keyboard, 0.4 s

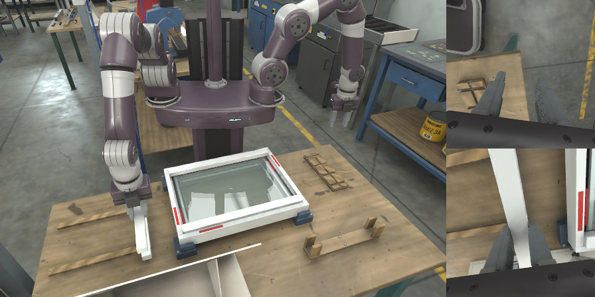R -246 618 508, -3 100 4, 96 2 29, 25. L 463 622 966, 1 100 1, 100 -1 -1, 44. Base. Camera 741, -1 61 79, 100 1 0

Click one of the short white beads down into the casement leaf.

R> d100 r11 w11 k1 l1 x24
